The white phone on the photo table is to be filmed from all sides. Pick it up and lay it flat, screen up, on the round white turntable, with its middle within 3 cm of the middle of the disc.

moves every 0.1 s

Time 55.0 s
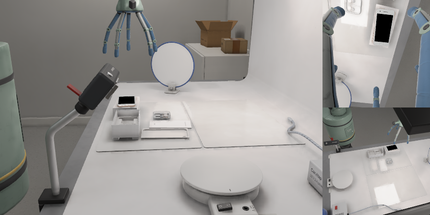C517 R469531540500600500426500568182t500400692i595469692m559581692r441581692l405469692e445441496

hold
R500502500500501500500t500506500i494502500m497495500r503495500l506502500
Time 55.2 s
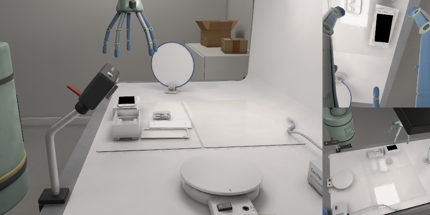C517 R469531540500600500426500568182t500400692i595469692m559581692r441581692l405469692e445441496

R499504498500502500500t500512500i489504500m493491500r507491500l511504500
R498508496500505500500t500511500i489504500m493491500r507491500l511504500
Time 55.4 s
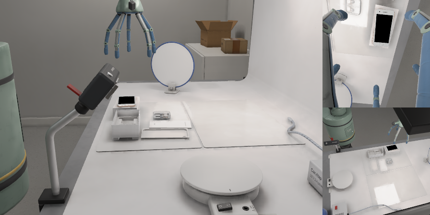C517 R469532539500600500428500569169t500409692i586472692m553574692r447574692l414472692e444441496

R497512493500508500500t500509500i490503500m494491500r506491500l510503500
R496519490500511500500t500506500i490503500m494491500r506491500l510503500
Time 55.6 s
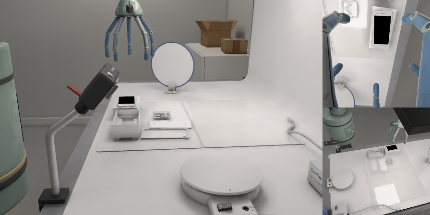C517 R468536538500600500433500574158t500414692i581474692m550569692r450569692l419474692e444440495

R496524488500514500500t500505500i490503500m494491500r506491500l510503500
R495526486500516500500t500505500i496501500m498497500r502497500l504501500
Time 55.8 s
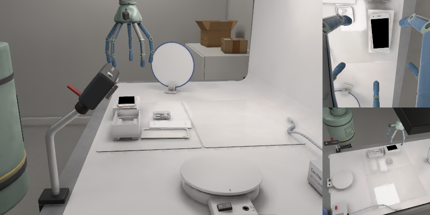C517 R467541535500600500442500581146t500418692i574476692m546563692r454563692l426476692e443441495

R495527486500517500500t500507500i496501500m498497500r502497500l504501500
R495528486500517500500t500503500i499500500m500499500r500499500l501500500
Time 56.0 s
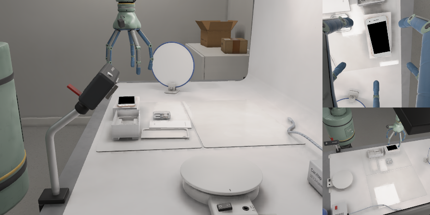C517 R466547532499600500453500588143t500422692i573476692m545563692r455563692l427476692e443441494

R494529486500517500500t500506501i484505501m490486501r510486501l516505501
R494528486500517499500t500499500i499500500m499499500r501499500l501500500
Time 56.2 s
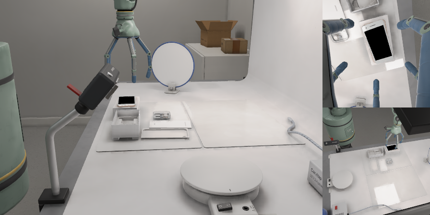C517 R465554529500600501464499593131t500424692i566479692m541556692r459556692l434479692e443443493

R495528486499517499500t500502500i498501500m499498500r501498500l502501500
R496524488500515500500t500501499i506498499m504505499r496505499l494498499
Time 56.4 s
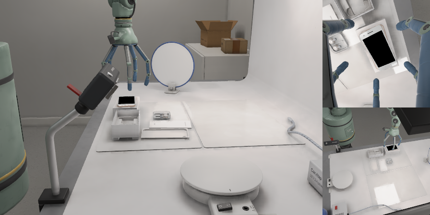C517 R464560526500600500476500597134t500424692i568478692m542558692r458558692l431478692e442446493

R496520489500512500500
R497514492500509500500
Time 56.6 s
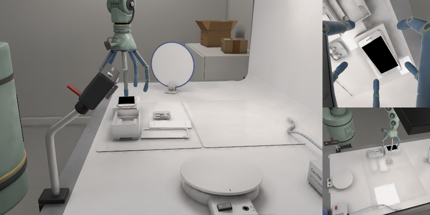C517 R463563524500600500484500599135t500426692i570477692m543560692r457560692l430477692e442447493

R499509496500505500500
R499505497500503500500
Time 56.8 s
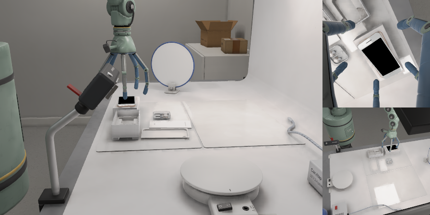C517 R463565523500600500487500599136t500426691i570477692m543560692r457560692l430477692e443448493

hold
hold
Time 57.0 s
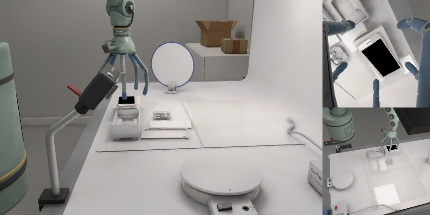C517 R463565523500600500488500599136t500426691i570477692m543560692r457560692l430477692e442449493

hold
R500501500
R501503499
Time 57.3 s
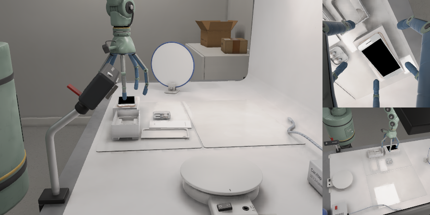C517 R463565523500600500488500599136t500426691i570477692m543560692r457560692l430477692e442449493

R502506498
R503510496500501500500
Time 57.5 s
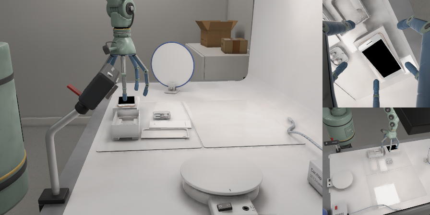C517 R464566522500600500488500599136t500426691i570477692m543560692r457560692l430477692e443450493

R504514495500502500500
R503515497
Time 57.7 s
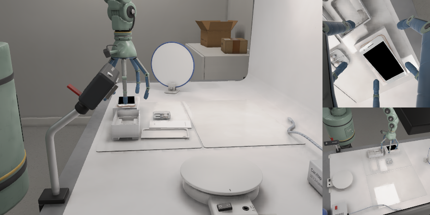C517 R464570521500600500490500599136t500426691i570477692m543560692r457560692l430477692e444452493

R502513499t500507500i498501500m499498500r501498500l502501500
R500509500t500512500i492502500m495494500r505493500l508503500
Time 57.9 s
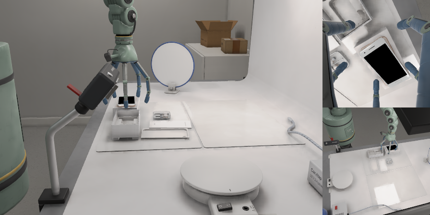C517 R465573521500600500490500599135t500427691i570477692m543560692r457560692l430477692e445454493

R500507500t500514500i489504500m493491500r507490500l511504500
Rt500507500i489504500m493490500r507490500l511504500
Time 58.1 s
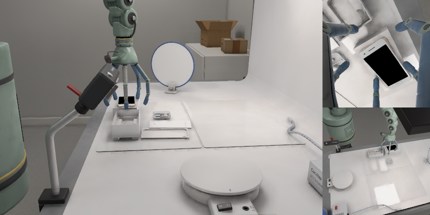C517 R465574521500600500490500599119t500437691i563479692m539554692r461554692l437479692e445455493

Rt500503500i489504500m493490500r507490500l511504500
Rt500501500i489504500m501501500r499501500l511504500
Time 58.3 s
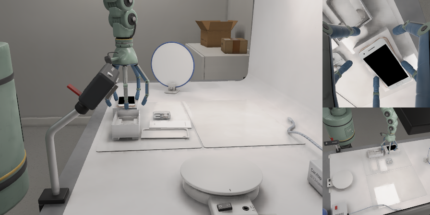C517 R465574521500600500490500599113t500439692i557482692m537552691r463551691l443481691e445455493

Rt500504500i489504500l511504500
Rt500507500i489504500l511504500
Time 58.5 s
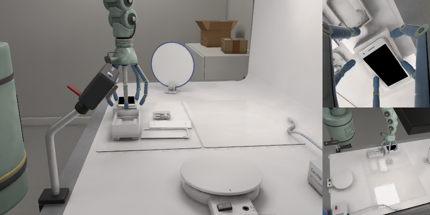C517 R465574521500600500490500599114t500441691i550484692m538553691r462552691l450484691e445455493

Rt500508500i489504500l511504500
Rt500511500i495502500l505502500
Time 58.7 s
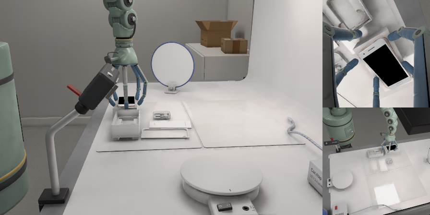C517 R465574521500600500490500599111t500446691i543486692m539553691r462553691l457486692e445455493

Rt500512500i495502500l505502500
Rt500501500i498500500m499499500r501499500l501500500
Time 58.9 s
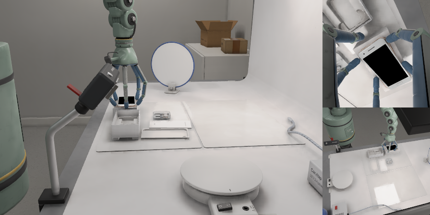C517 R465574521500600500490500599106t500454692i540487692m539553691r462553691l460487692e445455493

Rt500500499i492503498m495493500r505493500l508503498
Rt500501499i490503498m493490500r507490500l510503498
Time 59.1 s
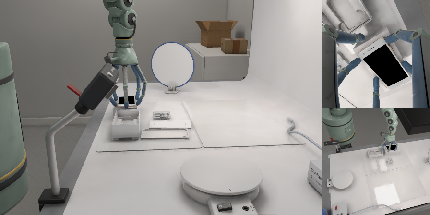C517 R465574521500600500490500599105t500453691i539487691m538552691r462552691l461487691e445455493

Rt500507499i489504498m492489500r508489500l512504498
Ri490503499m492490500r508489500
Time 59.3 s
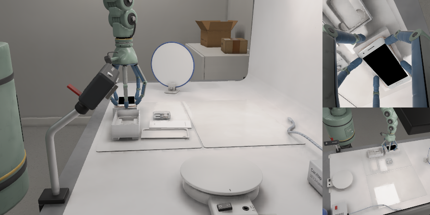C517 R465574521500600501490499599097t500456691i535489690m536549691r465549691l465489690e445455493

R500502499499500500500t500506499i489503498m492489499r508489499l510503498
Rt500505499i488504498m491488499r509488499l512504498
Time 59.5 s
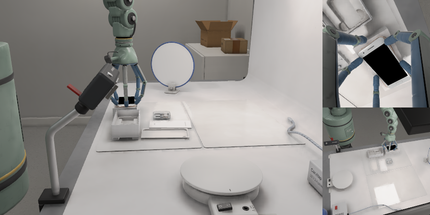C517 R465574521500600500490500599095t500460690i535489691m536549691r465549691l465489691e445455493

Rt500505499i486505497m490486499r510486499l514504497
Rt500504500i484505497m489485499r511485499l515505497
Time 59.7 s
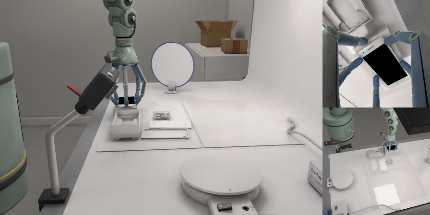C517 R465574521500600500490500599093t500463690i535489691m536549691r465549691l465489691e445455493

Rt500504499i483506496m488483498r512483498l517506496
Rt500504499i481506495m487482498r513482498l519506495
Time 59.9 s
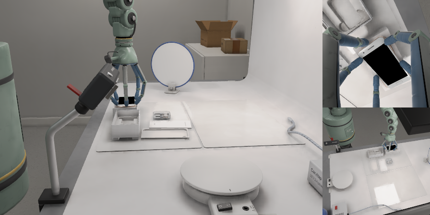C517 R465574521500600500490500599090t500466689i535489691m536549691r465549691l465489691e445455493

Rt500503499i480507495m486481498r514481498l520507495
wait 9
R499502500
R499499500
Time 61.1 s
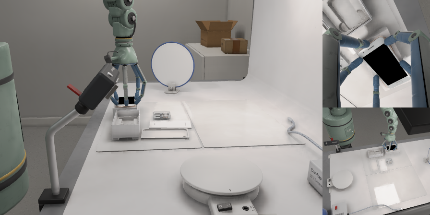C517 R465574521500600500490500599089t500469688i535489691m536549692r465549692l465489691e445455493

R500494500
R500486500
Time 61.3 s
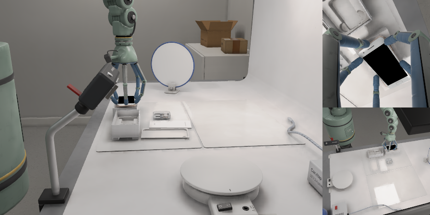C517 R465572521500600499490501599089t500469688i535489691m536549692r465549692l466489691e445454493

R500480500
R500482501
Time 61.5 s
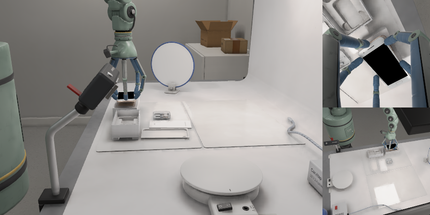C517 R465568521500600500490500599089t500469688i535489691m536549692r465549692l466489691e444451493

R501488501
hold
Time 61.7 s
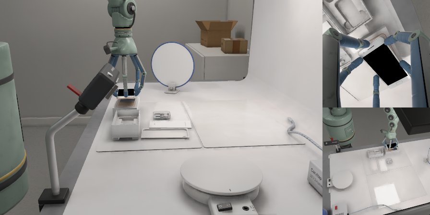C517 R465566521500600500490500599089t500469688i535489691m536549692r465549692l466489691e444449492

hold
hold
hold
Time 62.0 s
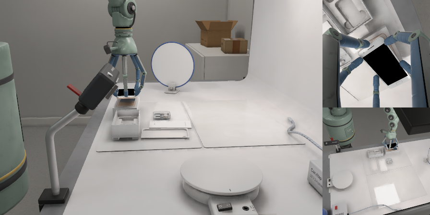C517 R465566521500600500490500599089t500469688i535489691m536549692r465549692l466489691e444449492

hold
hold
R500499500
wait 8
R501499497500501500500
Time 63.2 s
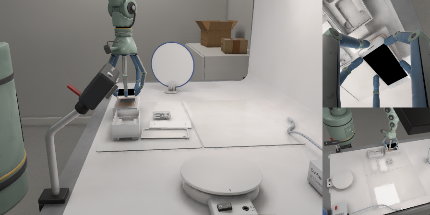C517 R465566521500600500490500600089t500469688i535489691m536549692r465549692l466489691e444449492

R504499493500503500500
R508499487500506500500
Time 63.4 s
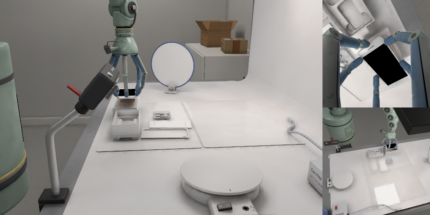C517 R466566519500600499493501600089t500469688i535489691m536549692r465549692l466489691e444448491

R511498482501508500500
R515496476501512500500
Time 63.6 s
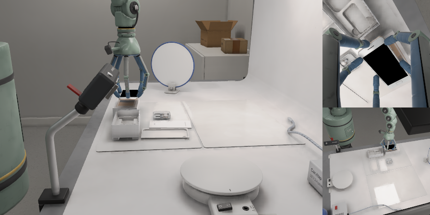C517 R469565515500600500500500600089t500469688i535489691m536549692r465549692l466489691e446447489

R519495470500515500500
R521496464499516500500
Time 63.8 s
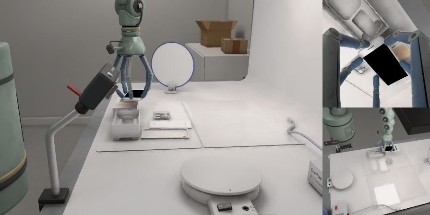C517 R473564508500600500512500599089t500469688i535489691m536549692r465549692l466489691e449446485

R522496461499517500500
R523496461500518500500
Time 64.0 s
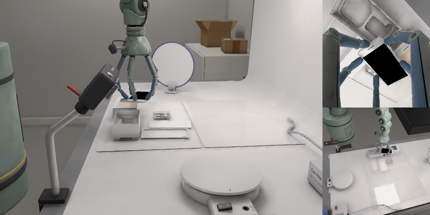C517 R478564499500600500525500597089t500469688i535489691m536549692r465549692l466489691e453444479

R523496461500518500500
R522497460500518500500
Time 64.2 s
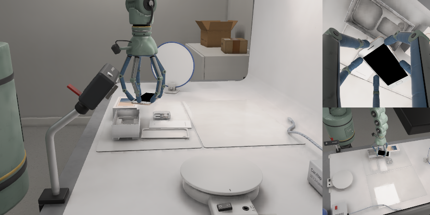C517 R483563491500600500538500593089t500469688i535489691m536549692r465549692l466489691e458442473

R521497460499518500500
R521496459499518500500
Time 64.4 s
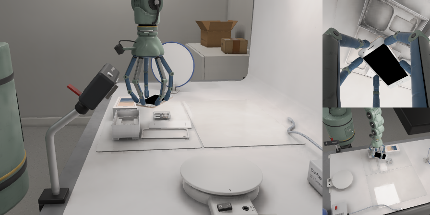C517 R488563482500600500550500587089t500469688i535489691m536549692r465549692l466489691e462441466

R521496460499518500500
R520497459500518500500
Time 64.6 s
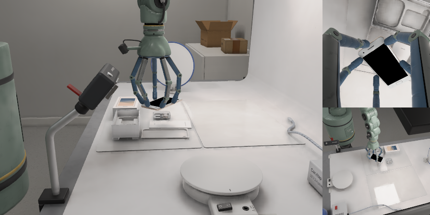C517 R492562474499600500561500579089t500469688i535489691m536549692r465549692l466489691e465440460

R520499459500517499500
R519499458499517499500
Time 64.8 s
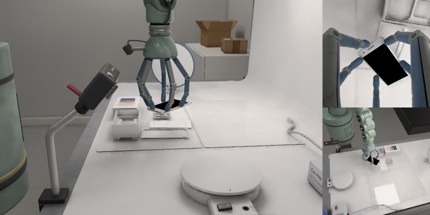C517 R497561465500600501571499570089t500469688i535489691m536549692r465549692l466489691e469440453

R518499458499518500500
R517499458499518500500
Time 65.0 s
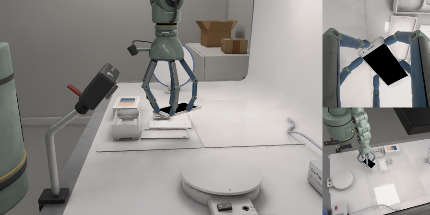C517 R501561456500600500580500560089t500469688i535489691m536549692r465549692l466489691e472440446

R517500457500518500500
R516500457500518500500
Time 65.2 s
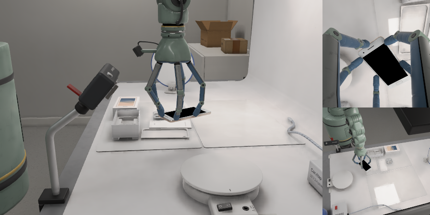C517 R505561447499600501587500549089t500469688i535489691m536549692r465549692l466489691e475440439

R516501456499518500500
R515501456499518499500
